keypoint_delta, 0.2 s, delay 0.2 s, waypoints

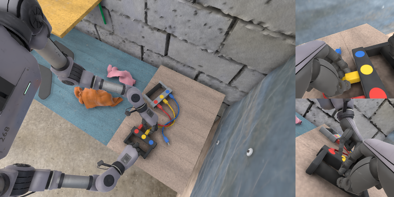R -88 881 111, 26 90 34, 55 -43 72, 6, tips 15 36 124, 21 56 125, 5 57 123, -12 41 61, -27 39 55. L -11 892 209, -10 92 -38, -88 10 46, 9, tips 10 -36 124, 22 -61 126, 5 -59 126, -12 -43 56, -28 -40 51. Base. Camera 917, -1 91 41, 100 2 0

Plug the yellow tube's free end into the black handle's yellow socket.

R498512499501498502495503494t500508498i500498499m500500502r500499500l500500500 L505499497504501505485503511t509468485i498519493m500518491r500501501l500501501 B500500500
